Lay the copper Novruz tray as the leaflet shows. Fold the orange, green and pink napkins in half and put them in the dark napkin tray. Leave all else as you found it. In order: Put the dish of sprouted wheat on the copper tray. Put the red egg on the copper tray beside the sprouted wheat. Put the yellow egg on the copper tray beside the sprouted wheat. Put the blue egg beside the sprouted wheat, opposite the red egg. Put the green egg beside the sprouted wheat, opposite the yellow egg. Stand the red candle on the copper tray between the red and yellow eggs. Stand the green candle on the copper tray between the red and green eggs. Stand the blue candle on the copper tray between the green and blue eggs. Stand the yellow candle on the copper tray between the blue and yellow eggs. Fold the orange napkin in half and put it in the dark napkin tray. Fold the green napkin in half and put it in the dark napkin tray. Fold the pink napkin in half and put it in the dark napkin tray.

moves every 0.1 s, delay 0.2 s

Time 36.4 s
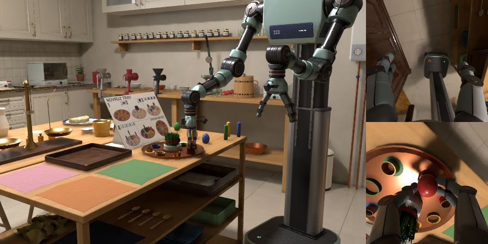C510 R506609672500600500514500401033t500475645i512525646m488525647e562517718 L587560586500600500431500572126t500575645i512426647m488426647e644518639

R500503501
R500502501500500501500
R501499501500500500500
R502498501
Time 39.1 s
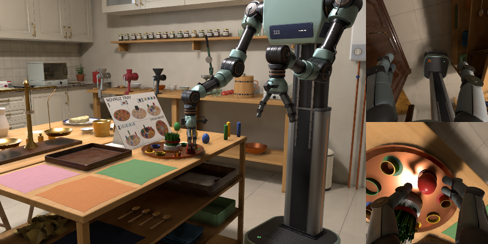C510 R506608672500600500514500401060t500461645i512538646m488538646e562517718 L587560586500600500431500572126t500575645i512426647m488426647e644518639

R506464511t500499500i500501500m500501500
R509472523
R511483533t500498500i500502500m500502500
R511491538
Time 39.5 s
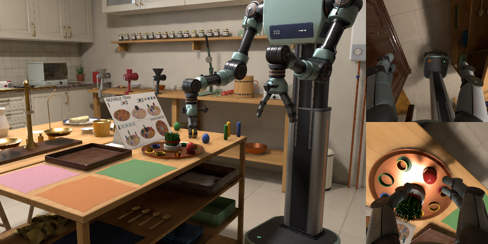C510 R507594675500600500514500401061t500461645i512538646m488538646e567520725 L587560586500600500431500572126t500575645i512426647m488426647e644518639

R512495540t500498500m500502500
R512496541
R512496540i500501500
R510497540500501500500m500501500
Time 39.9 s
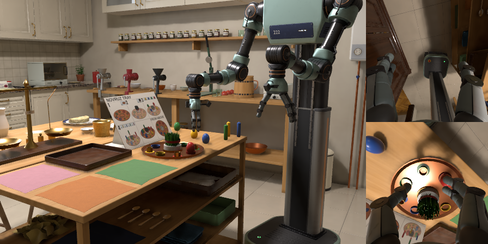C510 R512591692500600500514500401064t500459645i512540646m488540646e571522742 L587560586500600500431500572126t500575645i512426647m488426647e644518639

R507498541500503501500
R504499541501506502500
R502500541501509503500t500499500i500501500m500501500
R500500542500510504500
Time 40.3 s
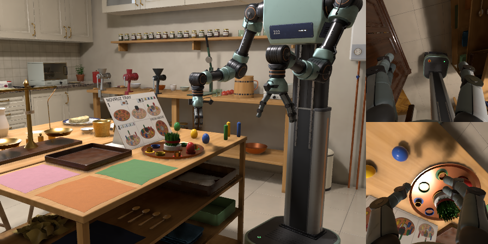C510 R515590709499600500511500401065t500458645i512540646m488541646e573519761 L587560586500600500431500572126t500575645i512426647m488426647e644518639

R499500541500510504500
R499500541500510504500
R499501541500510504500t500499500i500501500m500501500
R499501541500510504500
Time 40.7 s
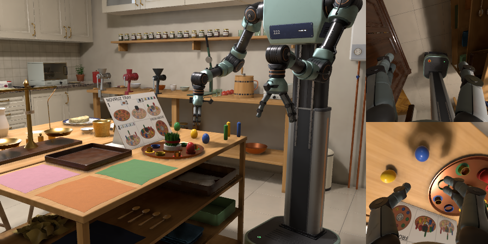C510 R514590727493600501496501400067t500458645i512541646m488541646e572510779 L587560586500600500431500572126t500575645i512426647m488426647e644518639

R500501540500510504500
R500502540500510504500
R500505538501509504500
R502513531501506502500
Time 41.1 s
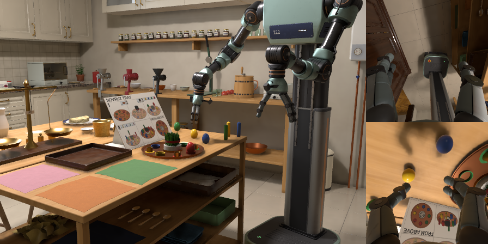C510 R514591745488599502481500402068t500457645i512542646m488542646e569497794 L587560586500600500431500572126t500575645i512426647m488426647e644518639

R504519523
R505516513
R504510507
hold
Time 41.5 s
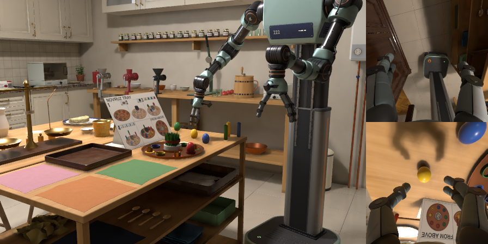C510 R514598757486599504474500404068t500457645i512542646m488542646e569492798 L587560586500600500431500572126t500575645i512426647m488426647e644518639

hold
R501499500
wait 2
R501502499
R500506500t500501500i500499500m500499500
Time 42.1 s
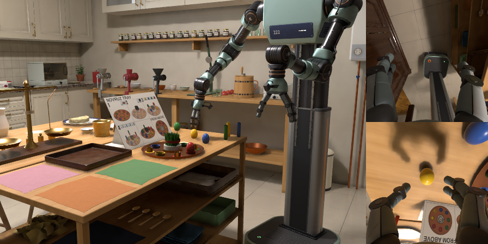C510 R514600758486599504474500403068t500457645i512542646m488542646e571493797 L587560586500600500431500572126t500575645i512426647m488426647e644518639

R498512500t500504500i500497500m500497500
R498518501t500503500
R498521501t500503500
R498521501t500501500i500499500m500499500
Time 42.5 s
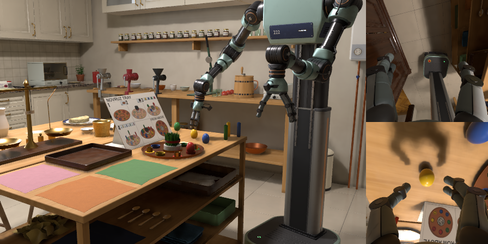C510 R514603758486599504474500403066t500458645i512541646m488541646e572497795 L587560586500600500431500572126t500575645i512426647m488426647e644518639

R499515500m500499500
R500509500500499501500
hold
hold
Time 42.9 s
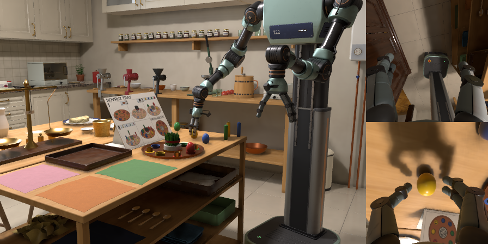C510 R512612759486599504474500403062t500460645i512539646m488539646e574504788 L587560586500600500431500572126t500575645i512426647m488426647e644518639

hold
R501499500t500508500i500492500m500492500
Rt500512500i500488500m500488500
Rt500512500i500488500m500488500
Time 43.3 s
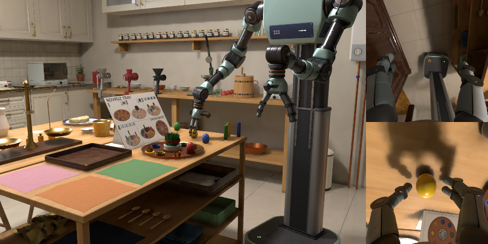C510 R512613759485599504475500403061t500461646i512539646m488538646e575505788 L587560586500600500431500572126t500575645i512426647m488426647e644518639

Rt500512500i500488500m500488500
Rm500492500
Rt500503499i500498499m500499499
Rt500506497i500496498m500498498
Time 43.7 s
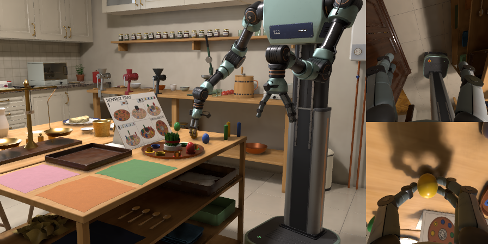C510 R512613758485599504475500403036t500473646i512526647m488525647e575505788 L587560586500600500431500572126t500575645i512426647m488426647e644518639

Rt500508497i500495498m500497498
Rt500509498i500493499m500494499
Rt500508498i500492498
hold
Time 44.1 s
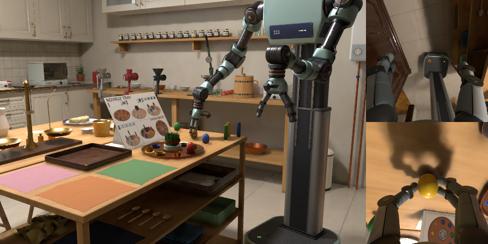C510 R512613759485599504475500403035t500474645i512527646m488526646e575505788 L586560586500600500431500572126t500575645i512426647m488426647e644518639

Rt500508498m500494499
hold
R501496500
R501492500
R501484500
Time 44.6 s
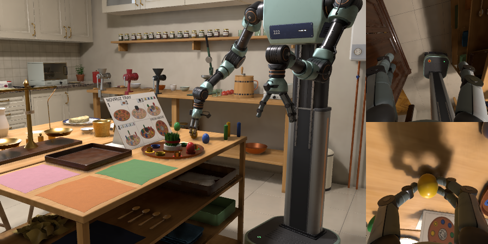C510 R512613758485599504475500403034t500474645i512526646m488525646e575505788 L587560586500600500431500572126t500575645i512426647m488426647e644518639

R501475499
R498467494
R495465486499498500500
R492468476499495500500
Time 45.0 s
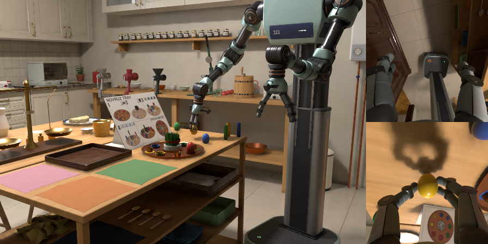C510 R512605758485599504475500403034t500474645i512526646m488525646e573500792 L587560586500600500431500572126t500575645i512426647m488426647e644518639

R489474469500493499500
R486480464500492499500
R486482463500492500500
R487482463500492500500
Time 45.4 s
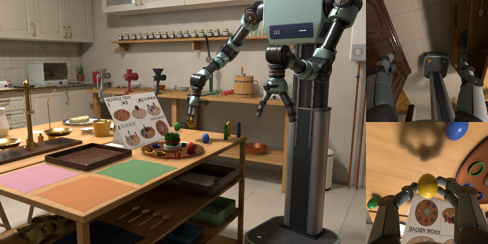C510 R507592747485599502482500402034t500474645i512526646m488525646e567495795 L587560586500600500431500572126t500575645i512426647m488426647e644518639

R486482463500491500500
R486483464500492500500
R486484463500492501500
R485485463500492501500
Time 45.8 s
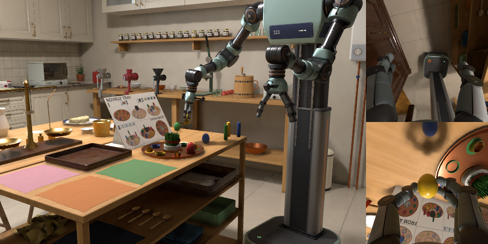C510 R501585731485599500495500400034t500474645i512526646m488525646e564503785 L587560586500600500431500572126t500575645i512426647m488426647e644518639

R485486463500492500500
R484487463500492500500
R484488462500492500500
R484490462500492501500
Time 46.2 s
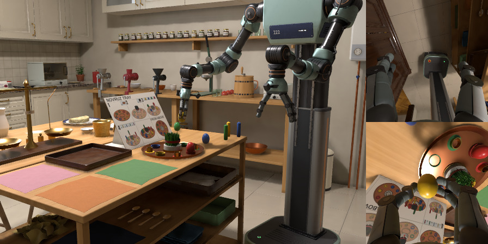C510 R494580715485599499507500400034t500474645i512526646m488525646e562511771 L587560586500600500431500572126t500575645i512426647m488426647e644518639

R483491461500492501500
R483493462500492500500
R482494462500492500500
R482494463500492501500
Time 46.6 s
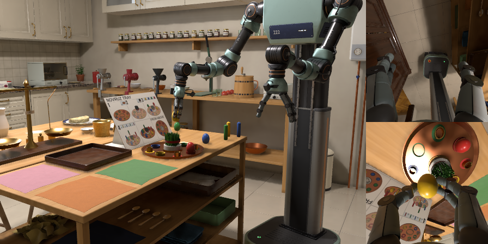C510 R486576698486599497519500402034t500474645i512526646m488525646e558515753 L587560586500600500431500572126t500575645i512426647m488426647e644518639

R482494462500492501500
R482495463500493501500
R482495463500493501500
R483495464500493500500
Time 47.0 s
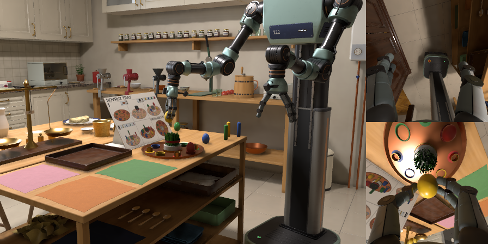C510 R478574682486599495531500405034t500474645i512526646m488525646e552514733 L587560586500600500431500572126t500575645i512426647m488426647e644518639

R485495468500493500500
R489496475499495501500
R493496484499497501500
R497497492500498501500
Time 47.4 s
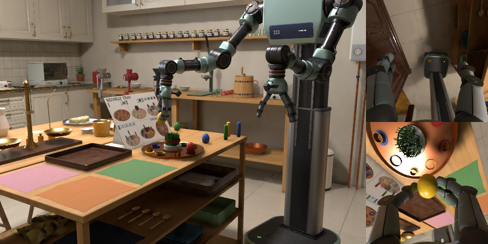C510 R470573667487599494540500408034t500474645i512526646m488525646e545505716 L587560586500600500431500572126t500575645i512426647m488426647e644518639

hold
hold
hold
R501499501
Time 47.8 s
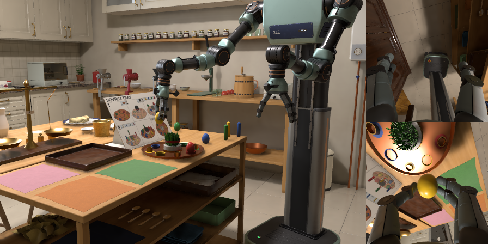C510 R469573663486599494542500409034t500474645i512526646m488525646e542501711 L587560586500600500431500572126t500575645i512426647m488426647e644518639

R501502501e498500498 L501503500e499503498
R502508501e498507498 L501509500e499509498
R502515500e498514498 L502516500e499516498
R502521500e498516497 L501521500e500520498
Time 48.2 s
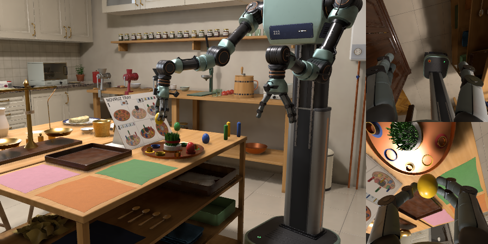C510 R469574664486599494542500409034t500474645i512526646m488525646e542502711 L587561586500600500431500572126t500575645i512426647m488426647e644518639

R501524500e497516496 L501525501e500520499
R501522501e497516497 L501523501e500520499
R501517501e498517498 L502518500e499519498
R502516501500500500500e498518498 L501517500e499519498
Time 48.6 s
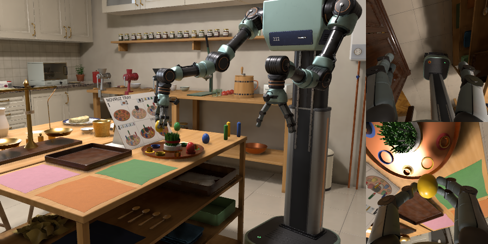C510 R469584663486599494542500409034t500474645i512526646m488525646e542509711 L587571586500600500431500572126t500575645i512426647m488426647e644526639

R502518501e498518498 L501518500e499520498
R502519500e498518498 L501519500e499520498
R501518500e499518498 L501519500e499520499
R501518500e499518498 L501519501e499520499
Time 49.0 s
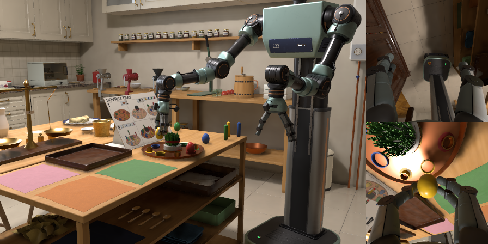C510 R469592664486599494542500409034t500474645i512526646m488525646e542517711 L587579586500600500431500572126t500575645i512426647m488426647e644535639

R502519501e498518498 L501519501e499520499
R502519501e499518499 L502519501e499520498
R502517501e499519499 L502518500e499520498
R501512500e499519500 L501514500e498519498
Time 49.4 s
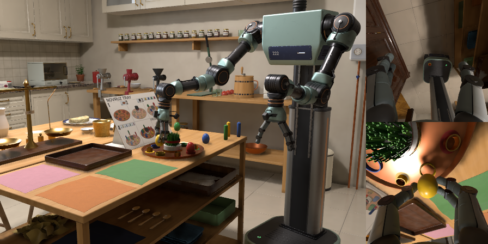C510 R469601664486599494542500409034t500474645i512526646m488525646e542526711 L587588586500600500431500572126t500575645i512426647m488426647e644544639

R501507500e499513500 L501508500e498513498
hold
hold
L501499501
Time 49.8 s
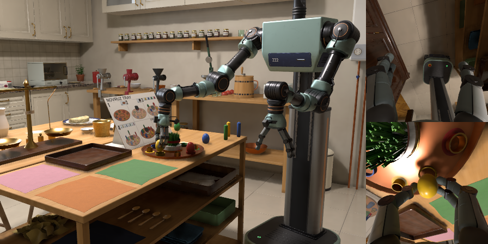C510 R469606663486599494542500409034t500474645i512526646m488525646e542535711 L587593586500600500431500572126t500575645i512426647m488426647e644552639

R502499501
hold
hold
R501500500
R502502500
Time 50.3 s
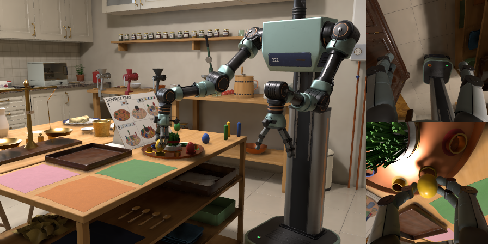C510 R469606664486599494542500409034t500474645i512526646m488525646e542535711 L587593586500600500431500572126t500575645i512426647m488426647e644551639

R502503500
R502504501
R501504501
R502504500
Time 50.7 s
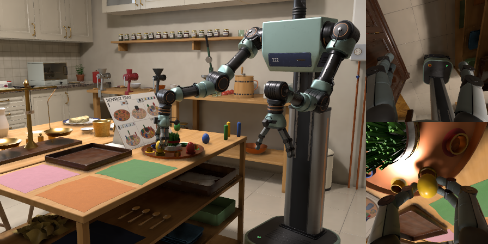C510 R469608663486599494542500409034t500474645i512526646m488525646e542534711 L587593586500600500431500572126t500575645i512426647m488426647e644551639

R502504500
R502504500
R501504500
R502503501
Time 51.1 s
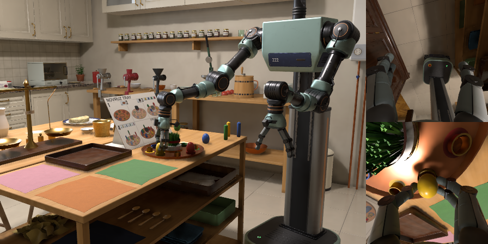C510 R469610663486599494542500409034t500474645i512526646m488525646e542534710 L587593586500600500431500572126t500575645i512426647m488426647e644551639

R502502501
hold
R502498501
hold
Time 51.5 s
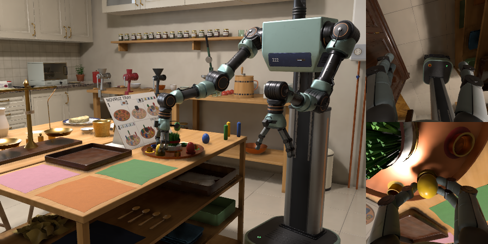C510 R469612663486599494542500409034t500474645i512526646m488525646e542533710 L587593586500600500431500572126t500575645i512426647m488426647e644551639

hold
hold
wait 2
Rt500507498i500495499m500495499
Rt500502500i500498500m500498500
